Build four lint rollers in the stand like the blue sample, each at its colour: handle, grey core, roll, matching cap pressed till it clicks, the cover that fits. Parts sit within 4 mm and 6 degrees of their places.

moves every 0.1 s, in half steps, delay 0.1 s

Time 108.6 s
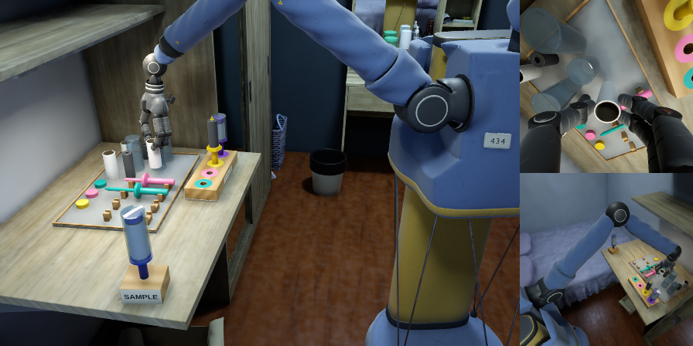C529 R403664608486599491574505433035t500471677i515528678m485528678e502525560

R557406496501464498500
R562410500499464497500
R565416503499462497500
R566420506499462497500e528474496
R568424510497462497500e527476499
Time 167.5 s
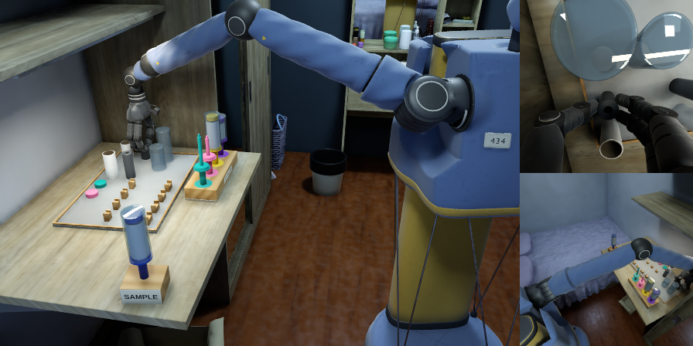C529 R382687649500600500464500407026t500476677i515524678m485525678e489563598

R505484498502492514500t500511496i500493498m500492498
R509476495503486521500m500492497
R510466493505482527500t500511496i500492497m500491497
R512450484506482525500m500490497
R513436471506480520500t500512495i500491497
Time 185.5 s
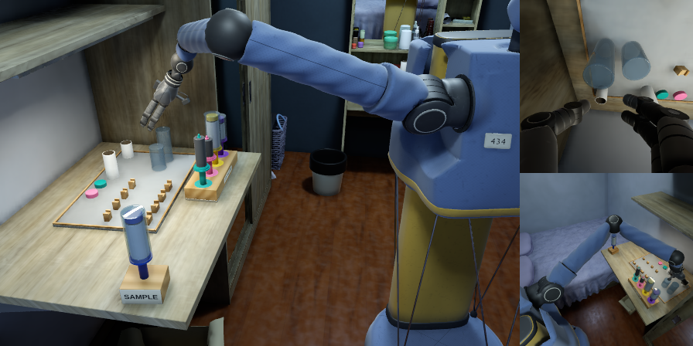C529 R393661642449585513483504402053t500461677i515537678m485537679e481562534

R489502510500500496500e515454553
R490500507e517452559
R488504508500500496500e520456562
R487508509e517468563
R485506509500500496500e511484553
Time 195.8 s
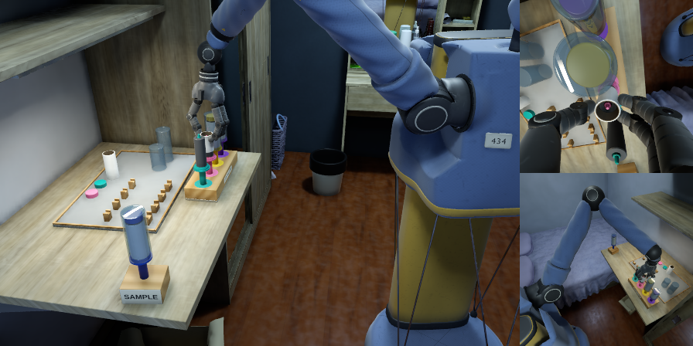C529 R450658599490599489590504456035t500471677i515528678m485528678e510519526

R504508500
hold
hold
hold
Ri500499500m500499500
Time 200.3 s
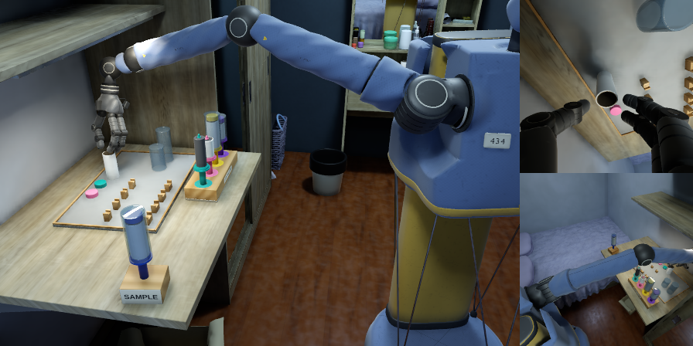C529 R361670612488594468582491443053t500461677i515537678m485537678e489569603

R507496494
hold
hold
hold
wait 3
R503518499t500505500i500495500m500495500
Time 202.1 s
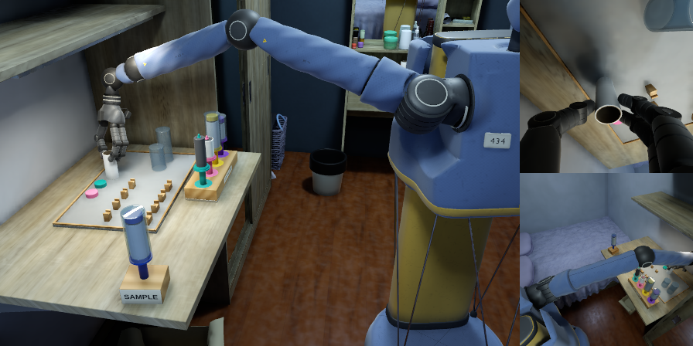C529 R361680612488594468582491443036t500471676i515529678m485530678e488571604

R528466491500506500500
R543466487500510500500
R556474484501514498500
R562480480501516498500e517440473
R567478478503516499500e522432466
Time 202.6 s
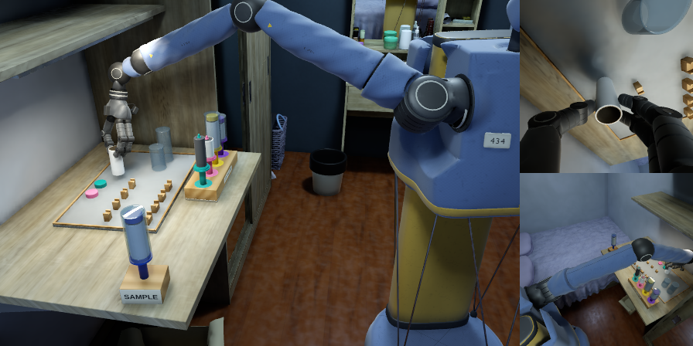C529 R369674609486594469577491437035t500471676i515529678m485530678e494556602

R576470473501518498500e533422467
R584462471501522498500e541418468
R590452467501524498500e549414465
R594446464501526498500e557414462
R594440464501526498500e561418464
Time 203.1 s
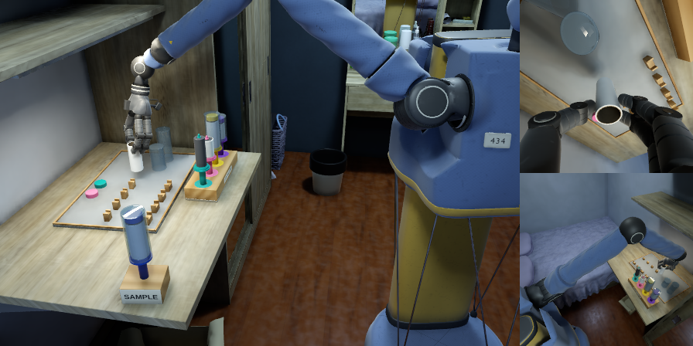C529 R389666602480595474563492423035t500471676i515529678m485529678e507529591

R587440465499526497500e562426467
R568448472498522499500e548446476
R550460481498518499500e535464481
R541464484499514497500e521472464
R539462483501514498500e508476425
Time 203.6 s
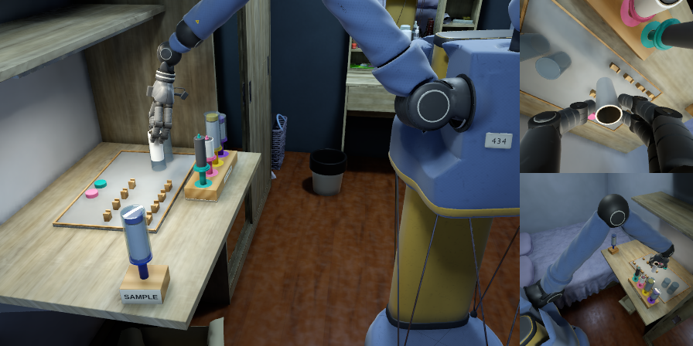C529 R411651594475595480543492410035t500471676i515529678m485529678e526505578

R541460482500516500500e498480394
R544458481498516499500e494488385
R542456480497514501500e493496387
R541456484499514502500e494504389
R542452484498516499500e495510387
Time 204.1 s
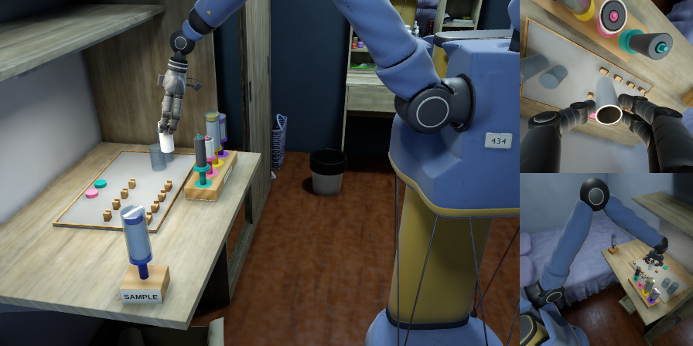C529 R422641588471594483529492405035t500471676i515529678m485529678e529500546

R543448483498516499500e494516389
R543448483498516499500e494522389
R547446480497516501500e494528389
R549444479497516501500e495534392
R549452479498514499500e493538404
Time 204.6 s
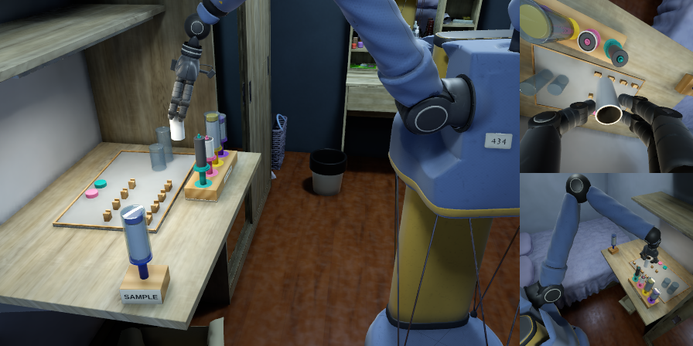C529 R432628584468594487515492402035t500471676i515529678m485529678e530503519

R547474484e487540428
R538492489498502499500e481538451
R524498496e478530472
R513498501e480520486
R507498503
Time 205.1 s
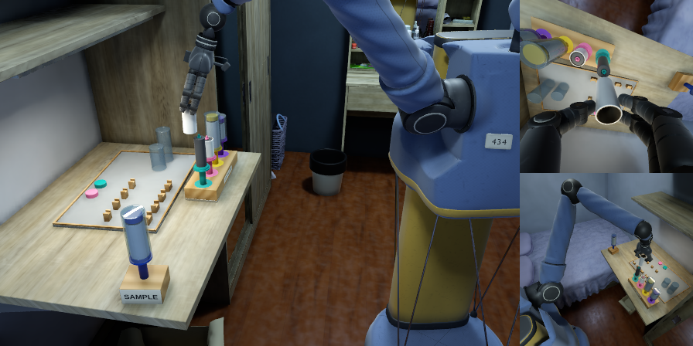C529 R443622579467594489508492401035t500471676i515529678m485529678e528513498

hold
hold
hold
hold
hold
R500500504
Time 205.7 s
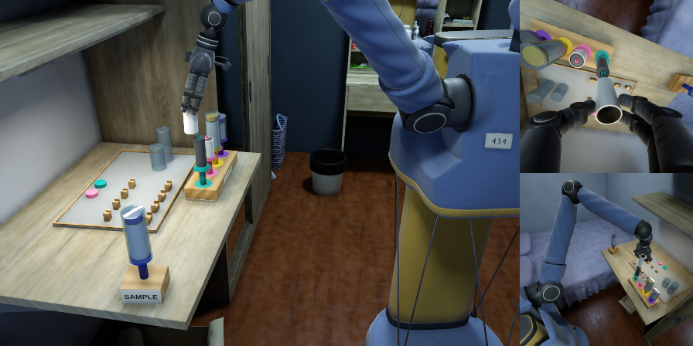C529 R443622578468594489509491401035t500471676i515529678m485529678e528513499

R501500507
R501498507
hold
hold
hold
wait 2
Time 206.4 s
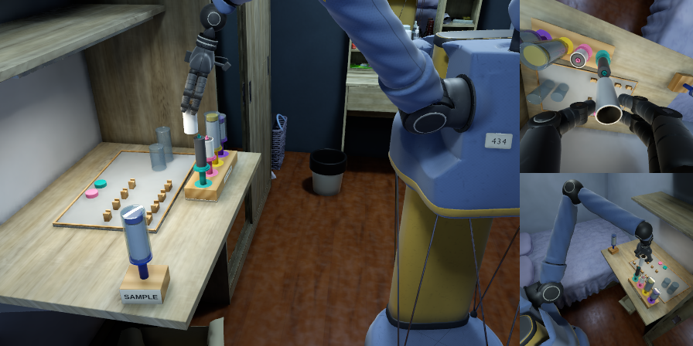C529 R443623579468594489509491401035t500471676i515529678m485529678e527513499

R515506505499500497500
R525514507498500495500
R526518510497500497500
R520518509497500497500
R511518505e480516506
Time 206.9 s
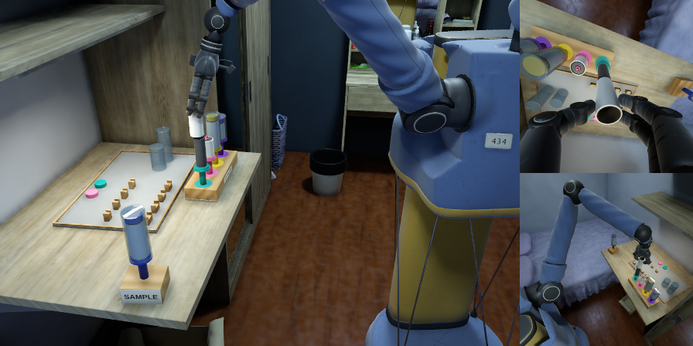C529 R447626580470595487508489401035t500471676i515529678m485529678e527513500

R505518503
R504512502
hold
hold
hold
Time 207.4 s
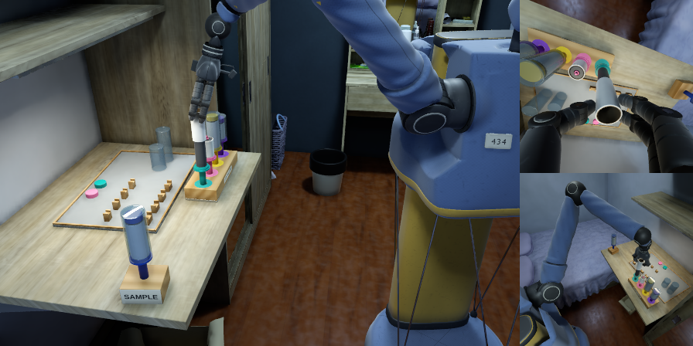C529 R448630580471595487508489401035t500471676i515529678m485529678e525514501

hold
R501516503
R501538503
R501562503e462534502
R503574503e455540501
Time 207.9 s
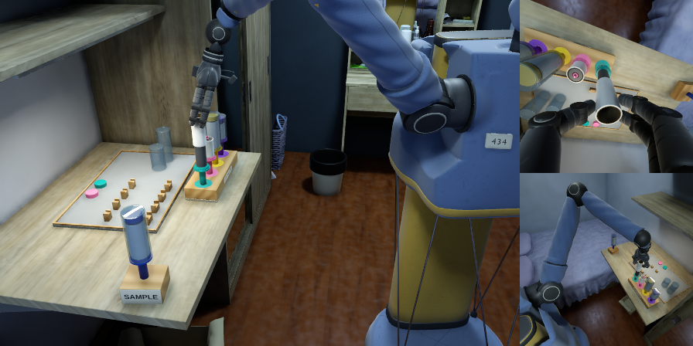C529 R448638581471595487508489401035t500471676i515529678m485529678e521518501

R504572502e458538505
R504558502e466530506
R504538502e475524506
R504522502
R504510502
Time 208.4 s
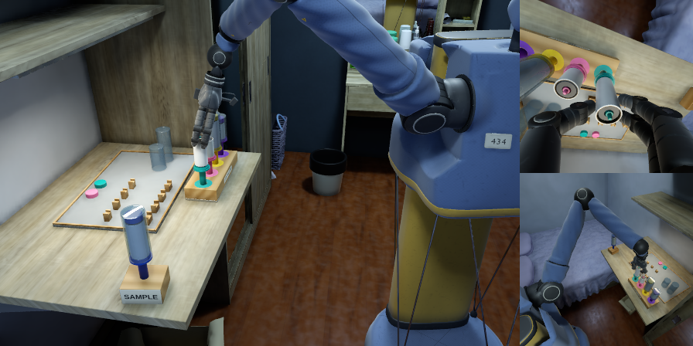C529 R448652580471595487508489401035t500471676i515529678m485529678e515524502

hold
hold
R503502503
R501504503
R501504503
hold
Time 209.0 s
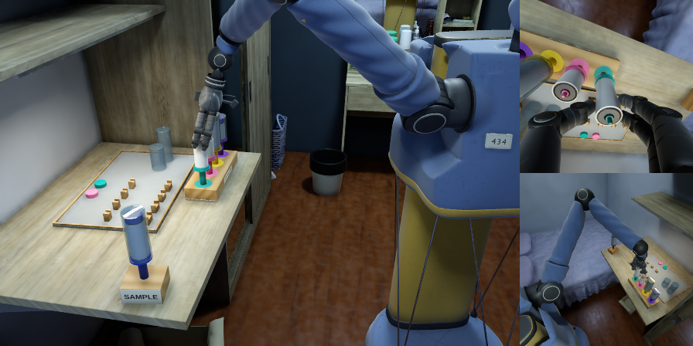C529 R448654580471595487508489401035t500472676i515528678m485529678e514524502

R504500502
R504500502
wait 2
Rt500501500i500499500m500499500
R499496502500498500500t500499500i500500501m500499500
R488486497503494497500t500498500i500502500m500502500
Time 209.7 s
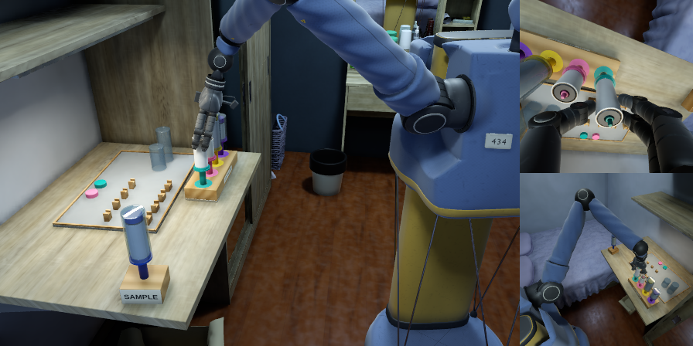C529 R448654580471595487508489401035t500472676i515528678m485529678e514525502

R474482490507490494500t500497500i500503500m500503500
R447498480508488493500t500496500i500504500m500505500e483526485
R425524472508490493500i500504500m500503500e467542491
R415542470507492494500t500497500m500501500e461546499
R415548470506492496500t500498500e459546508
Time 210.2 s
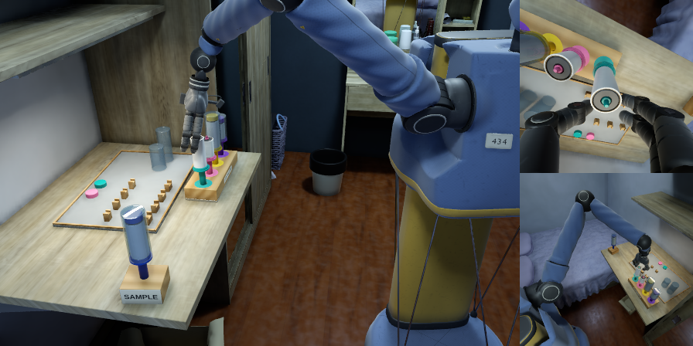C529 R434656575478597491517495402044t500467677i515533678m485534678e509531499

R416548472503492497500t500498500e456548515
R416546477503494499500e453550520
R414544482503494499500e453552527
R409542487505492498500e449556534
R407542492505492498500e448560542
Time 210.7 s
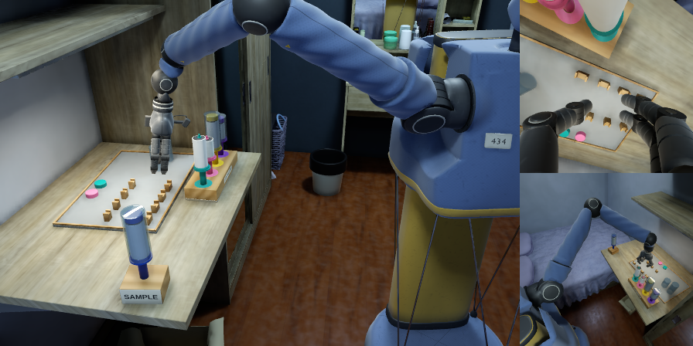C529 R413669569483598493522497403047t500465677i515534678m485534678e500541503

R405538496503492497500m500501500e446562550
R405536505503494497500e444566560
R405532511503494499500e444570569
R404530517503494499500e443578580
R407524521503494499500e446582588
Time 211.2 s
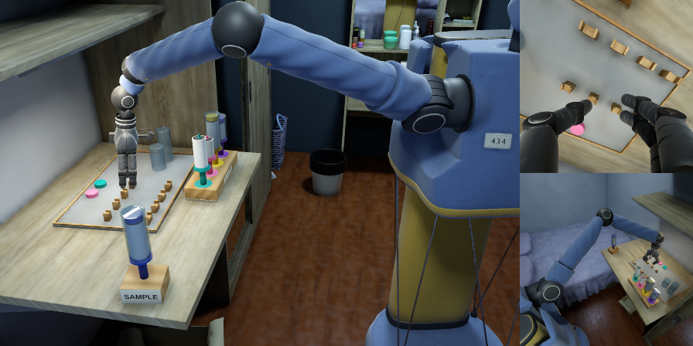C529 R383681568488599497530500405047t500465677i515534678m485534678e484560521

R426516521502496501500e455578574
R449510520502496501500e466568559
R459504516502496501500e472560560
R462506516
R466506515500498500500
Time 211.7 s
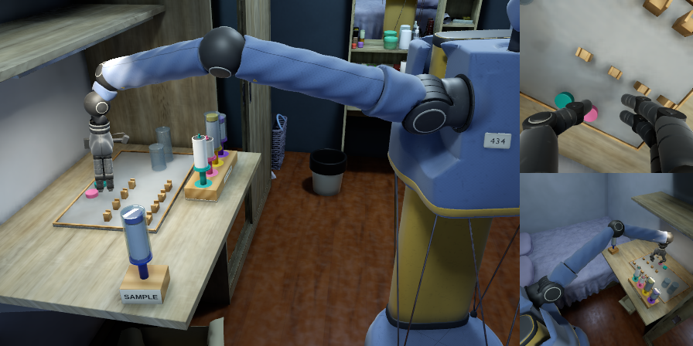C529 R366685573490600499534502406047t500465677i515534678m485534678e477574537

R476502513
R485502509
R488498508502498501500
R490498508
R490500508
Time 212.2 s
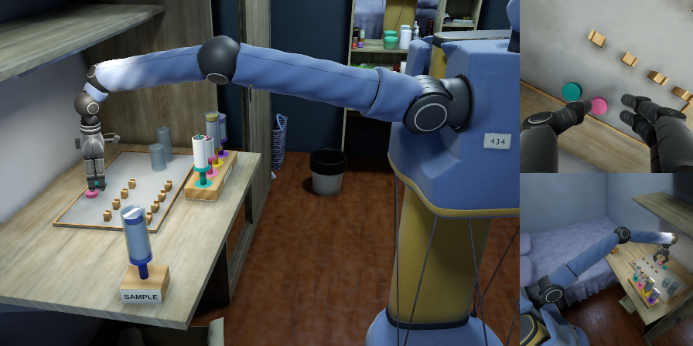C529 R359686576491600499535502406047t500465677i515534678m485534678e475579545

R488500508
R489500506500498500500
R490500507
R490500507502498501500
R490498507
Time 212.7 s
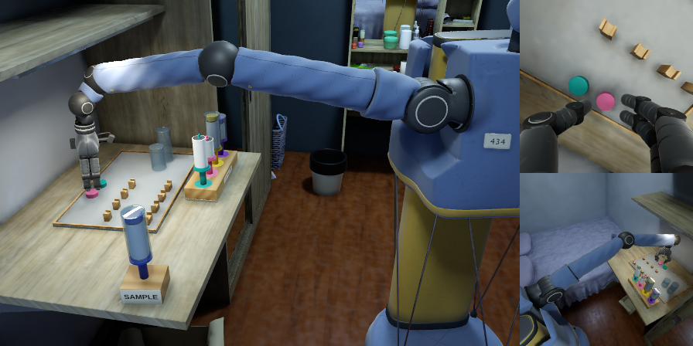C529 R355687579492600499536502407047t500465677i515534678m485534678e473584555

R494498504503496499500
R500498500504492495500
R503498497504494495500e497526525
R505498498502496496500
R507496499
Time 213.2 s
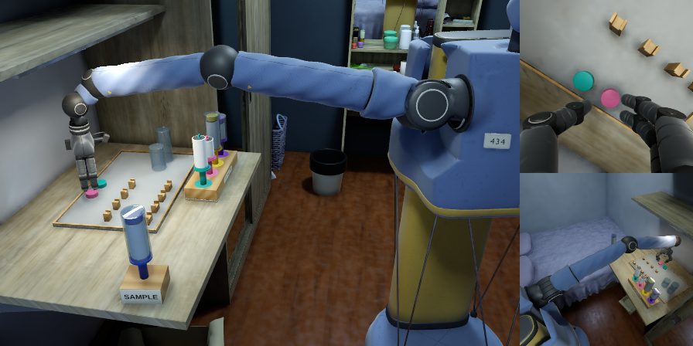C529 R352688580495600501540503408047t500465677i515534678m485534678e473588562

hold
hold
hold
hold
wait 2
R510518498502500501500e498510495
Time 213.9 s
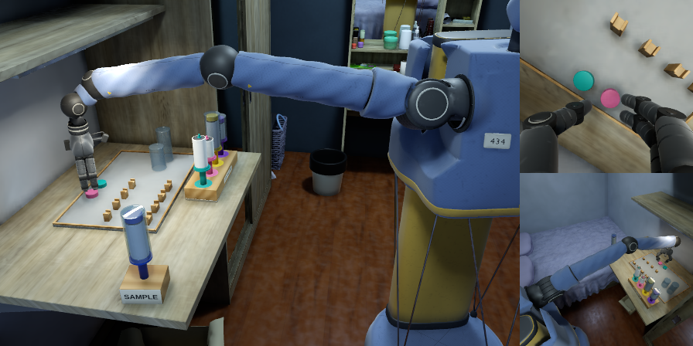C529 R352688580496600501541503409047t500465677i515534678m485534678e473588563

R511538494e496514485
R510540493e495522491
R506532496e496524500
R507518499
hold
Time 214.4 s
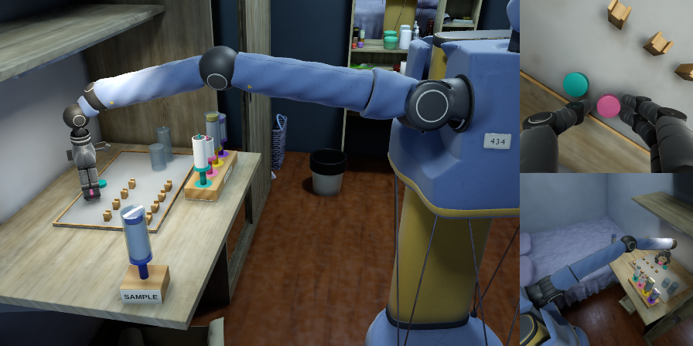C529 R352696579496600502541503409047t500465677i515533678m485534678e473588560

hold
hold
R507502499t500505500i500496501m500495500
R507500499
Rt500505500e498508499
Rt500505500i500496500m500495500
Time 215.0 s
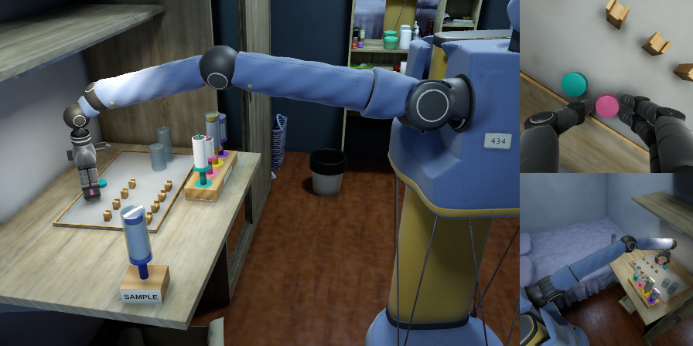C529 R352696579496600502541503409040t500469677i515531678m485531678e473587560

Rt500505500i500495500m500495500
Rt500505500i500495500
Rt500499500m500501500e498510504
R507498503t500501500i500499500m500499500
R518486508t500513496i500492498m500490497
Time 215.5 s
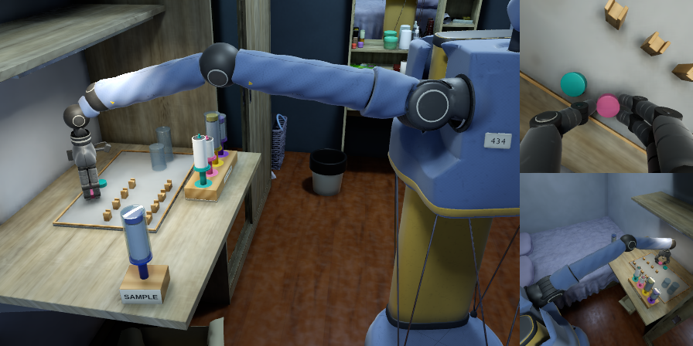C529 R352696579496600502541503409034t500472677i515528678m485528678e473585560

R531470514501500503500t500525491i500484495m500481494
R538464518500500504500t500532486i500477492m500476491
R541468517502498505500t500529487
R537476515502496505500t500518492i500483495m500483495e510466478
R535480514501496507500t500509498i500490498m500489498e508470482
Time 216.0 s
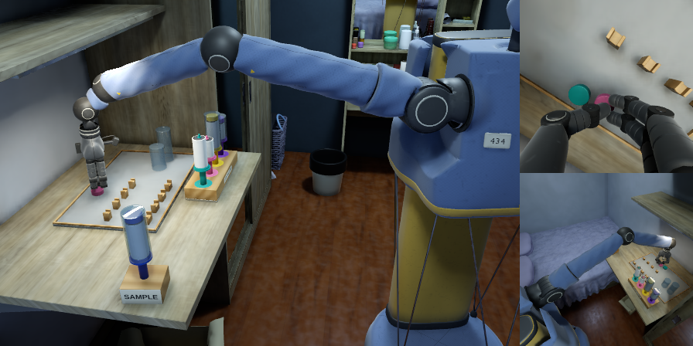C529 R359691582493600502541505409000t500498667i515510672m485509672e476572552

R527484513t500487510i500507506m500507506
R516490508t500489509i500505505m500506505
Rt500492507i500503504m500503504
Rt500500503i500498502m500499502
Rt500503500i500496500m500496500
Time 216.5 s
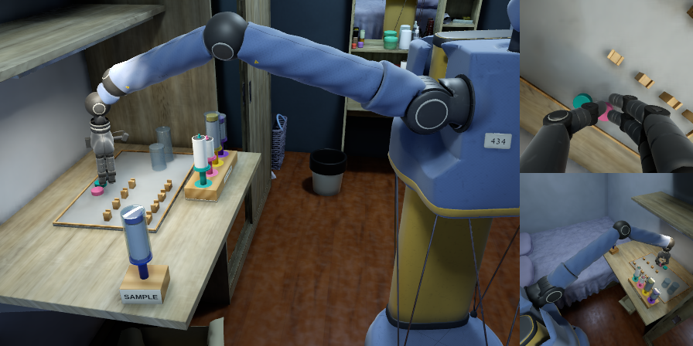C529 R364688584490599503543507410002t500489676i515513678m485513678e479565548

Rt500497500i500501500m500501500
R501496498500494500500t500487500i500510500m500510500
R495498496499488497500t500479500i500519500m500519500
R488500492501480494500t500479500i500520500m500520500
R481502493500470491500
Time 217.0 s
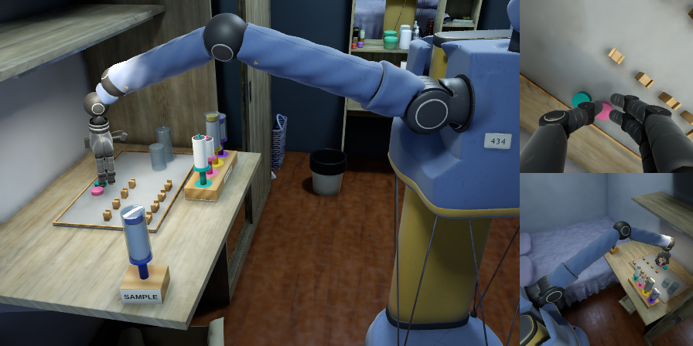C529 R363688584491600502549506413024t500476677i515522678m485522678e478568550

R479500493500468491500e478578553
R485498493499472493500e483568547
R488494492498476495500e488552550
R492490494498480495500e492544547
R495490497500484496500e493542539
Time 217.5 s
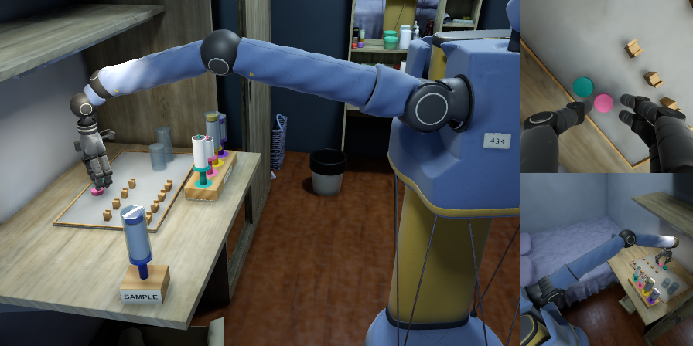C529 R358689582498600500569502427045t500465677i515533678m485533678e475578559

R496494498501488498500e494538528
R499496497500492500500
hold
Re497516507
hold
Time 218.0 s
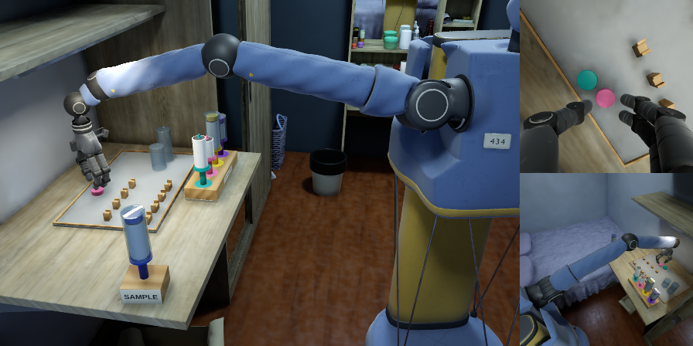C529 R356688581500600500576500435045t500465677i515533678m485533678e475581563

Re498514510
hold
hold
hold
hold
hold
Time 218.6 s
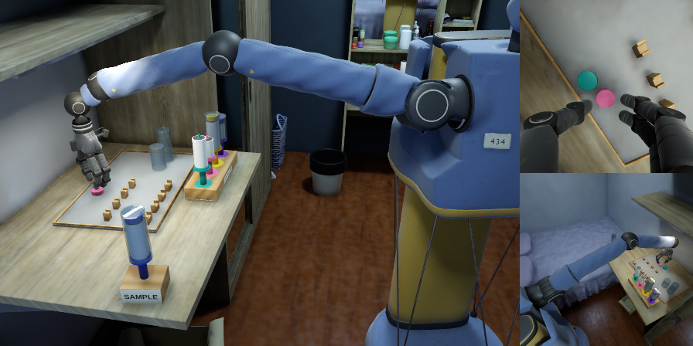C529 R356688581500600500576500435045t500465677i515533678m485533678e475579563

hold
R508494497
hold
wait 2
R506498501
hold
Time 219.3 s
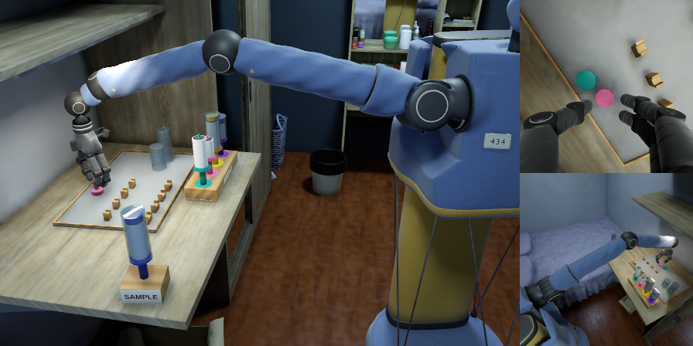C529 R356688581500600500576500435045t500465677i515533678m485533678e475578562

hold
hold
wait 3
R505516503
R506536505
R505540504e491542511
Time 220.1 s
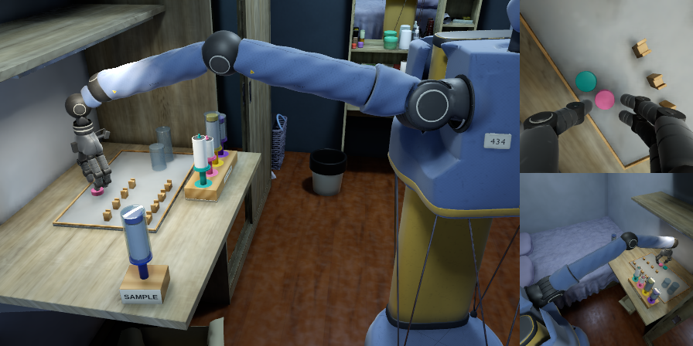C529 R356690582500600500576500435045t500465677i515533678m485533678e475579562

R504530502e492534512
R507514499
R507502499
hold
hold
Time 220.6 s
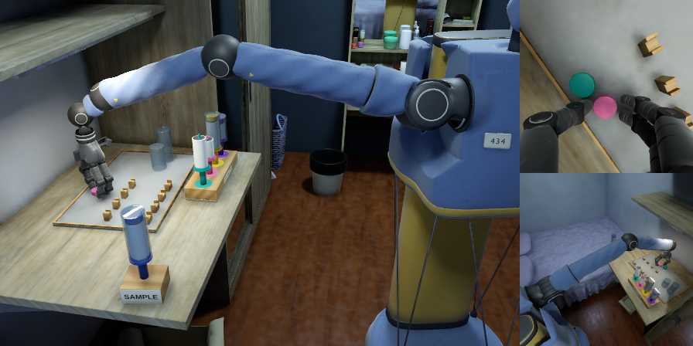C529 R356696582500600500576500435045t500465677i515533678m485533678e474582563

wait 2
Rt500505500i500495500m500495500
R504498500500500500500
Rt500505500i500495500
Rt500505500i500495500m500495500
Rt500505500i500495500m500495500
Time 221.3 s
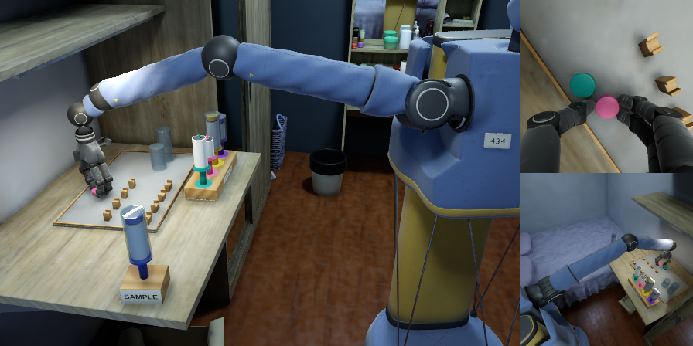C529 R356696582500600500576500435035t500470677i515528678m485528678e474582563

Rt500501500i500495500m500499500
Rt500506498i500496499m500496499
R507496499t500518494i500488496m500488496
R513484501501500503500t500529488i500480492m500479492
R518470504500500504500t500531486i500477491m500476491e507472494
R526460505501500507500t500530487i500476491m500476491e511454490
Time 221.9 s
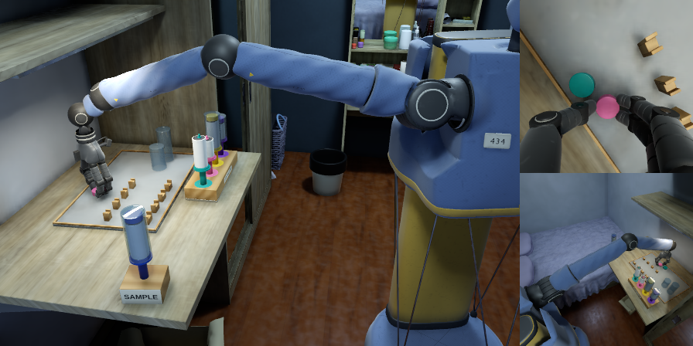C529 R357696582499600500576501435030t500473676i515525678m485527678e475580562

R540460505501500507500e516444481
R550464506501498507500
R554466507499498506500
R564460510501498507500
R578450512501496507500
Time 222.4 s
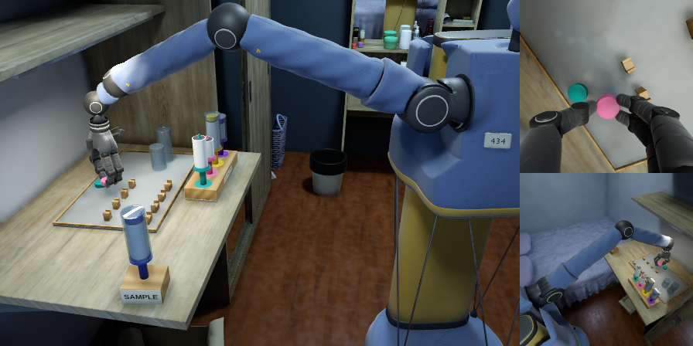C529 R367687584492600500576506435029t500474676i515525678m485526677e482558554

R589442512500496509500
R592440516500498509500e543430458
R590440520500498509500
R588442519501496507500
R588442523502496501500
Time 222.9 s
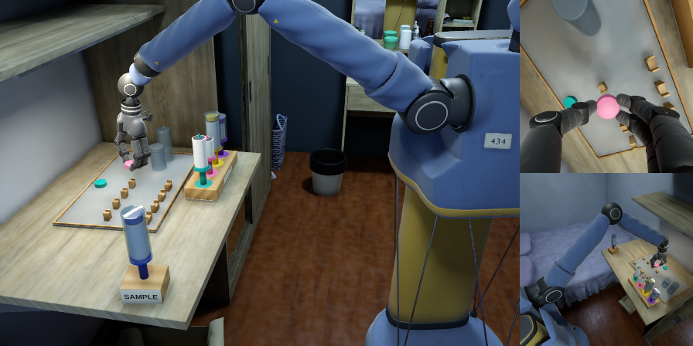C529 R392671587481598501577515438029t500474676i515525678m485526677e499529538

R588442525500496491500
R585442526498496486500e529466500
R584442528498496486500e527470499
R586442529500496487500e528470502
R585440530500498485500e527472504
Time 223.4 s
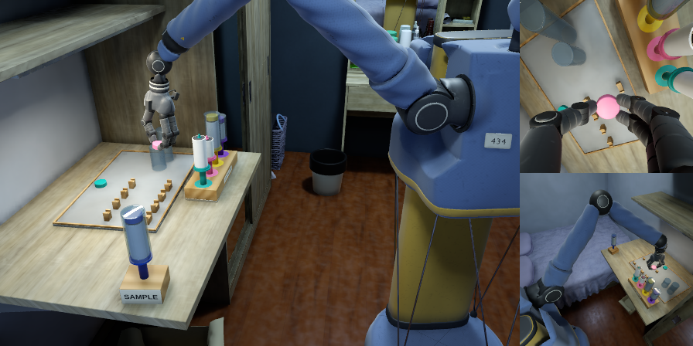C529 R415656594488599500580510441029t500474676i515525678m485526677e512516535

R585442530499496484500e524474505
R586446529499494484500e522478506
R589464512499494484500e520484490
R589488488499492488500
R572508474499492493500e503506455
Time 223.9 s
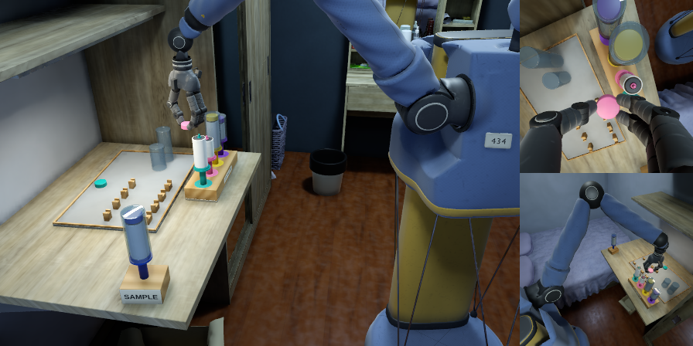C529 R437644599498600499583501444029t500474676i515525678m485526677e520508533

R542516471500494496500e482526448
R521518479e476532462
R509510489e483520485
R507502499
hold
